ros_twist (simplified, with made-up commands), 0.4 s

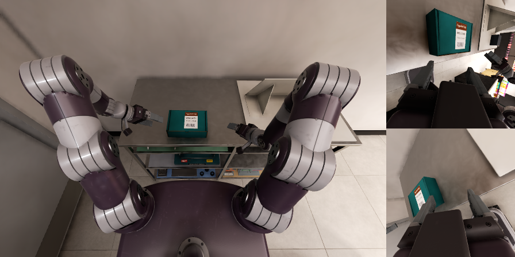R 424 -222 130, 65 26 -71, -26 -80 -53, 80. L 441 185 183, 19 -67 -71, -20 -74 64, 80. Base. Head 0 57. Camera 13 0 781, 54 0 -84, 0 -100 0

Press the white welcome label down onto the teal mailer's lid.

right_twist: {linear: {x: -0.001, y: 0.000, z: 0.000}, angular: {x: 0.00, y: 0.00, z: 0.00}}
right_gripper: {position: 0.080}
left_twist: {linear: {x: -0.001, y: 0.002, z: 0.000}, angular: {x: 0.00, y: 0.00, z: 0.00}}
left_gripper: {position: 0.080}
cmd_vel: {linear: {x: 0.000, y: 0.000}, angular: {z: 0.000}}
head: {pan: 0.00, tilt: 0.00}
